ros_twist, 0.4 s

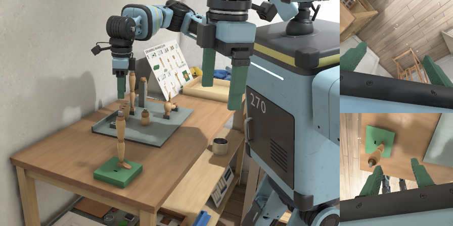R 484 -256 274, 1 0 -100, -21 -98 0, 56. L 377 279 453, 0 0 -100, 0 100 0, 110. Base. Camera 607 781 634, -25 -89 -38, -97 25 4

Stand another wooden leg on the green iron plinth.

right_twist: {linear: {x: -0.060, y: -0.263, z: 0.031}, angular: {x: -0.02, y: 0.01, z: -1.26}}
right_gripper: {position: 0.056}
left_twist: {linear: {x: 0.000, y: 0.000, z: 0.000}, angular: {x: 0.00, y: 0.00, z: 0.00}}
left_gripper: {position: 0.110}
cmd_vel: {linear: {x: 0.000, y: 0.000}, angular: {z: 0.000}}
